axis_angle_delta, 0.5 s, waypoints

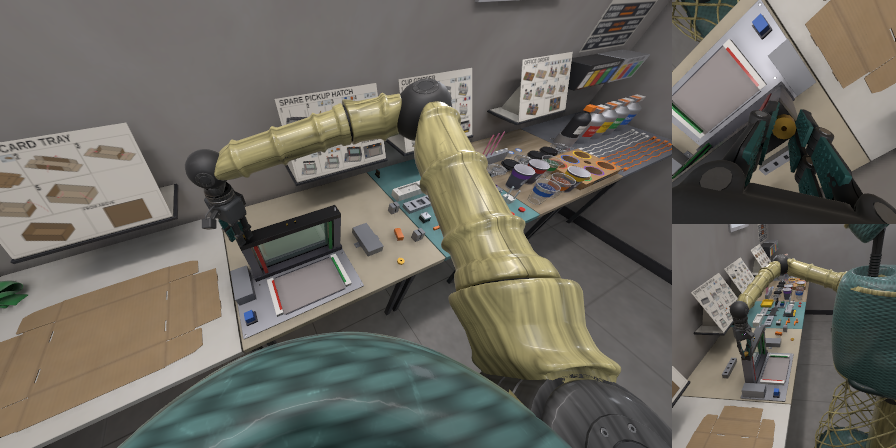R 599 188 239, 0 1 -100, 65 76 1, 24. Base. Head -11 48. Camera 127 -15 762, 65 -13 -75, -19 -98 0

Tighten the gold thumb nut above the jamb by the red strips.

position: 0.0 0.0 0.0; rotation: 0.00 0.01 -1.00 58.9; gripper: 1.6
head: 0.6 -0.1
